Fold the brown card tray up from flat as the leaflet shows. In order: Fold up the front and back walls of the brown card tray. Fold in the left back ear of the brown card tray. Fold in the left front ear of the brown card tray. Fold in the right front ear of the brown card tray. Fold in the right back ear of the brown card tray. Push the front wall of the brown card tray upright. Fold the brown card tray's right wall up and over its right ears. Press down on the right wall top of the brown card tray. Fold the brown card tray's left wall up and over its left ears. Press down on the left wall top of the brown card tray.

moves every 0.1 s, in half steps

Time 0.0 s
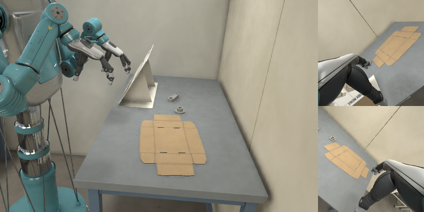C524 R448572461500600500600500496096t515488623i521606624m504606625e399570412 L453592553500600500400500504096t515512623i521394624m504394625e392599582

hold
B500497500
B501488501
B503477502
B505465503
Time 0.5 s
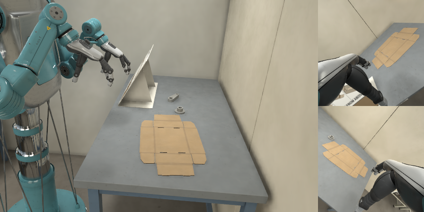C524 R449572455500600500600500496096t515488623i521606624m504606625e400570407 L454592547500600500400500504096t515512623i521394624m504394625e392599577

B506455503
B506447504
B507442505
B508438505
B508436505
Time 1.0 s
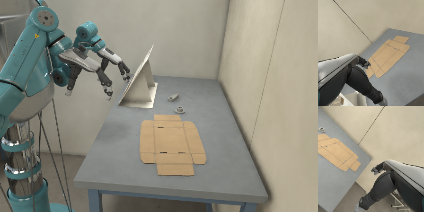C524 R453572425500600500600500498096t515488623i521606624m504606625e404570378 L456592517500600500400500502096t515512623i521394624m504394625e394599548

B508437505
B508440505
B507445505
B506452504
B505461503
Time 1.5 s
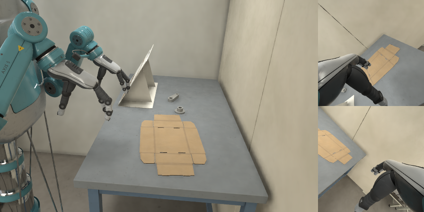C524 R457572396500600500600500499096t515488623i521606624m504606625e410570347 L459592488500600500400500501096t515512623i521394624m504394625e396599517

B503470502
B502481501
hold
hold
hold
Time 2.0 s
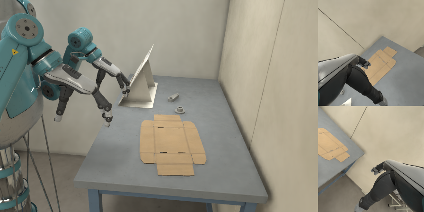C524 R458572390500600500600500500096t515488623i521606624m504606625e411570338 L459592482500600500400500500096t515512623i521394624m504394625e397599508

hold
hold
hold
hold
hold
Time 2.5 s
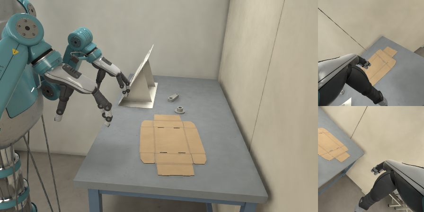C524 R458572390500600500600500500096t515488623i521606624m504606625e411570338 L459592482500600500400500500096t515512623i521394624m504394625e397599508

hold
hold
E509494
E532479
E561461
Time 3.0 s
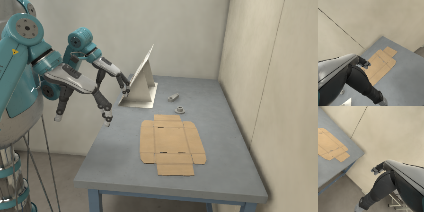C524 R458572390500600500600500500096t515488623i521606624m504606625e411570338 L459592482500600500400500500096t515512623i521394624m504394625e397599508

E580449
E577450
E554465
hold
hold
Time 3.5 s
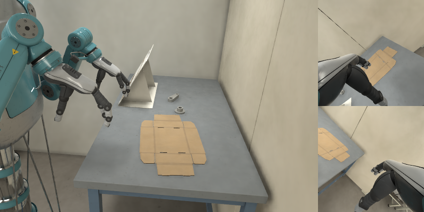C524 R458572390500600500600500500096t515488623i521606624m504606625e411570338 L459592482500600500400500500096t515512623i521394624m504394625e397599508

hold
hold
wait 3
Lt514491502i501494498m500497500
Lt545464498i502482491m500486497
Lt559435481i504473484m500477494
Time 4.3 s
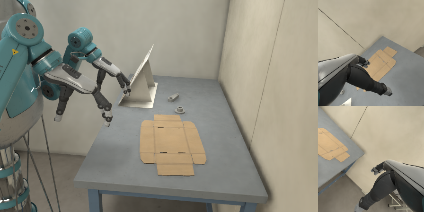C524 R458572390500600500600500500096t515488623i521606624m504606625e411570338 L459592482500600500400500500093t548491624i523383619m504384624e397599508

Lt540415461i504470477m500466485
Lt500420454i503481484m500472484
Lt479447469m500480484
Lt482477486i501499498m500492492
Lt492496500i497508508m500502502
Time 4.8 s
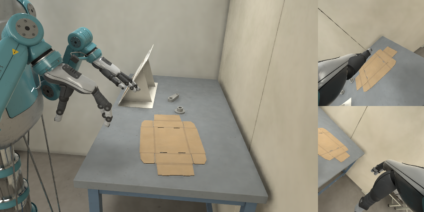C524 R458572390500600500600500500096t515488623i521606624m504606625e411570338 L459592482500600500400500500029t561399575i526360601m504349604e397599508

Lt495511509i491536524m499538521
Lt489526513i490567526m500586510
Lt479538508i495577514m502594472
Lt468544496i499551501m503561453
Lt476532493m502521465
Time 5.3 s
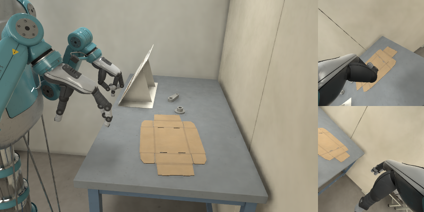C524 R458572390500600500600500500096t515488623i521606624m504606625e411570338 L459592482500600500400500500000t532443585i517449626m506454585e397599508

Lt486517494i500504499
Lt493506497i500501500m500501493
Lt495502497
Rt514509502i501506498m500503500
Rt545535498i502518491m500514497 Lt499501498
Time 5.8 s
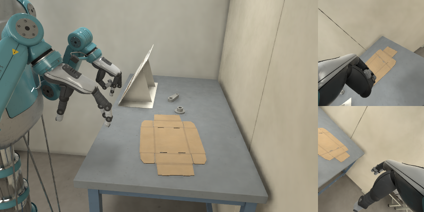C524 R458572390500600500600500500096t524493625i522609623m504608625e411570338 L459592482500600500400500500000t522456581i517452625m506456574e397599508

Rt559565481i504527484m500523494 Lt499500499
Rt540585461i504530477m500534485
Rt500581454i503519484m500528484
Rt479553469m500520484
Rt481523487i501501498m500509492
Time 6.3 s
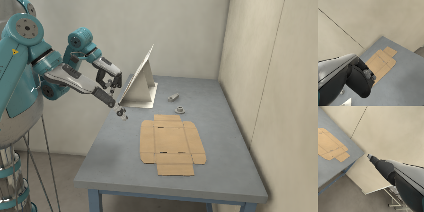C524 R458572390500600500600500500031t564599576i526641600m504650605e411570338 L459592482500600500400500500000t521455580i517452625m506456574e397599508

Rt491504500i497490509m500498502
Rt495488509i491464523m500462521
Rt490474513i490433526m500413510
Rt479462508i495425514m502406472
Rt469456496i500443500m503439453
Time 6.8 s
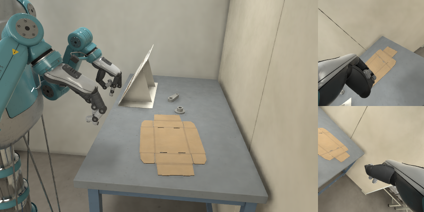C524 R458572390500600500600500500000t542571588i516566628m505553601e411570338 L459592482500600500400500500000t521455580i517452625m506456574e397599508

Rt475467493i502472496m502479465
Rt485482494i501491498
Rt495496497i501495499m500499493
Rt498498499i500498499
Rt498498499i500499500 L504500499
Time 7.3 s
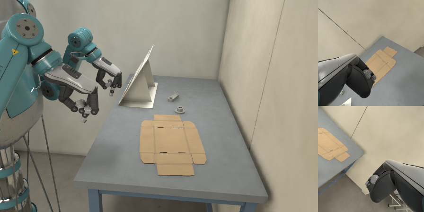C524 R458572390500600500600500500000t523545581i518547624m506544575e411570338 L459592482500600500400500500000t521455580i517452625m506456574e397599508

L515500495501502498500
L531500485502506494500e519492507
L546502478503510492500e529488513
L563502474505512491500e541482517
L577504470503512491500e548476519
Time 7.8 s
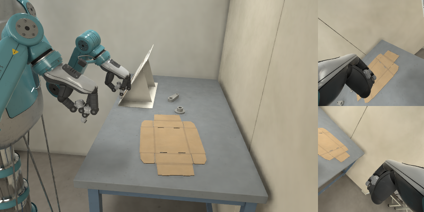C524 R458572390500600500600500500000t521544580i517548625m506544574e411570338 L471593477505600503400505508000t521455580i517452625m506456574e403597510

L588504468504514489500e554470521
L598506469504514489500e557466525
L605508474502512488500e561458526
L610508484502510488500e561452530
L613506498500506487500e561446532
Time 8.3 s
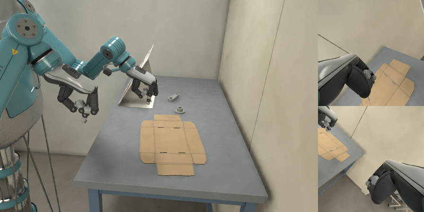C524 R458572390500600500600500500000t521544580i517548625m506544574e411570338 L498595471515599506403513518000t521455580i517452625m506456574e419586516

L616502514498502487500e558440533
L618498532497498486500e554436534
L616490550496494488500e550434533
L611482565494490487500e544434531
L602472577493488485500e536436530
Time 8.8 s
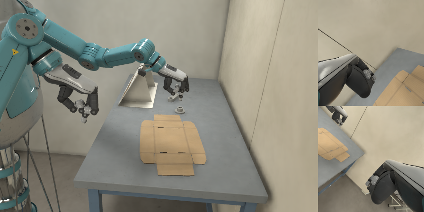C524 R458572390500600500600500500000t521544580i517548625m506544574e411570338 L528592482524597504404523513000t521455580i517452625m506456574e433569523

L592464586493486485500e528438529
L579460588493486485500e523442525
L565460585492486487500e518450521
L552462576492486487500e514458520
L540466561493488489500e510468514
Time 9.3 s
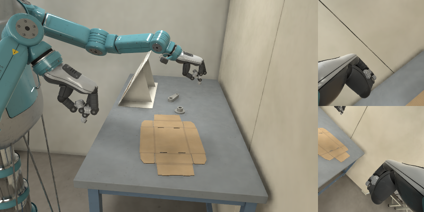C524 R458572390500600500600500500000t521544580i517548625m506544574e411570338 L546583503535594502406535499000t521455580i517452625m506456574e439555529

L527474544496492492500e506478508
L513486524499496496500e502488505
L504496508
hold
L500500500
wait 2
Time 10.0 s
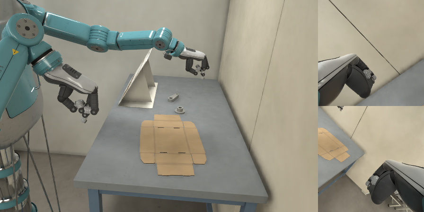C524 R458572390500600500600500500000t521544580i517548625m506544574e411570338 L549580507537593502407537496000t521455580i517452625m506456574e440552530

R500502506500496500500
R501506526501482503500
R503514556502460507500
R503520592504436508500
R497524626507416505500e534508542
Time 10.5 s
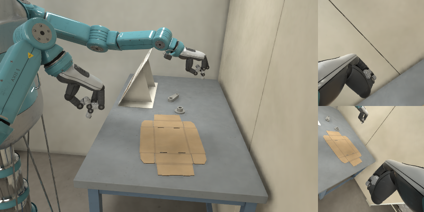C524 R458575405496600501594504534000t521544580i517548625m506544574e414571343 L549580507537593502407537496000t521455580i517452625m506456574e440552530

R486522652510400501500e540504548
R471516666516392497500e543504558
R458508670524392492500e541504564
R449502667530398487500e539500563
R445496653534408487500e535496561
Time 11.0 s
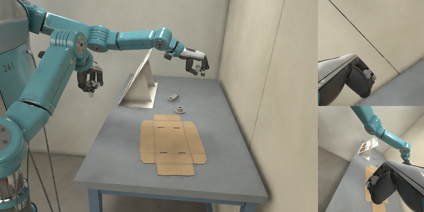C524 R449578447496599514529488595000t521544580i517548625m506544574e426571358 L549580507537593502407537496000t521455580i517452625m506456574e440552530

R447492632534424487500e529494557
R454492605530442487500e521496548
R464492576525460490500e515496535
R478496545517476493500e510498520
R491498520
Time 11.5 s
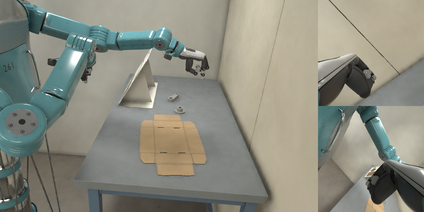C524 R440576469496595532488468594000t521544580i517548625m506544574e432570369 L549580507537593502407537496000t521455580i517452625m506456574e440552530

hold
hold
hold
hold
R500504500 L500506500
R500516500e503514499 L500516500e500526494
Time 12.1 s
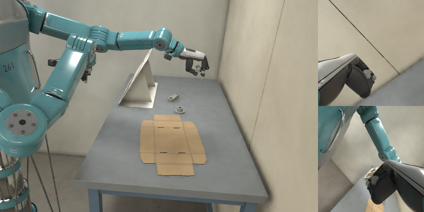C524 R440577469496595532488467594000t521544580i517548625m506544574e432570370 L549581507537593502407537496000t521455580i517452625m506456574e440552530

R500528500e504530499 L501530498e501548490
R502540501e506542500 L503544499e501560492
R502548501e504548499 L502550501e502562494
R500556500e501552496 L500558500e499566496
R500550500e503548497 L500550500e501560496
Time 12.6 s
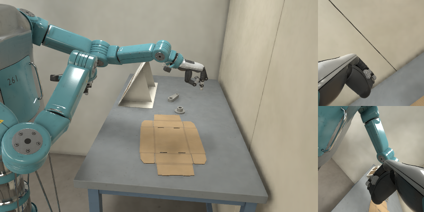C524 R440589469495595532488468594000t521544580i517548625m506544574e432581369 L549593507537593502407537496000t521455580i517452625m506456574e440567528

R500544500e504544499 L500544500e503554499
R500538500e506542500 L500540500e504550499
R500540500e507542498 L500542500e504552499
R501538498e509542499 L502540501e504552499
R501542498e509544499 L500542500e504554499
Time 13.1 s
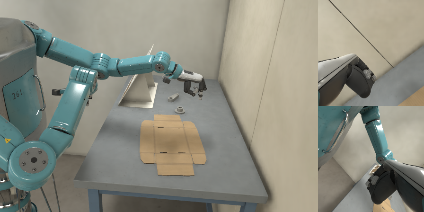C524 R440600469496595532488467594000t521544580i517548625m506544574e434592369 L549604507537593502407537496000t521455580i517452625m506456574e441581528

R502542501e508546501 L500542500e504554501
R500540500e510544501 L500540500e504554501
R500540500e511544500 L499542502e504554499
R500542500e509544499 L500542500e504554499
R500542500e508544501 L500540500e504554499
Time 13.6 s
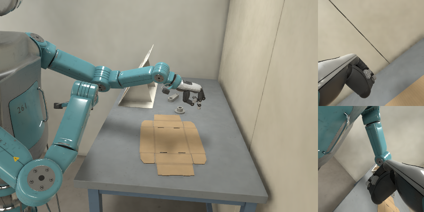C524 R440611469496595532488467594000t521544580i517548625m506544574e436604369 L549615507537593502407537496000t521455580i517452625m506456574e441596529

R500538500e511544500 L500538500e504554499
R500540500e513544500 L500540500e505556498
R500538500e515542501 L500536500e506556496
R498528499e518538502 L500526500e508554496
R498516499e515522501 L498512499e506536496
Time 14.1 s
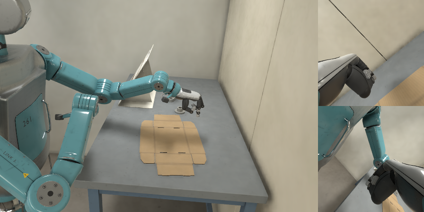C524 R440620469496595532488468594000t521544580i517548625m506544574e439615369 L549624507537593502407537496000t521455580i517452625m506456574e443610528

Le502516494
hold
R497500501
hold
L502502501
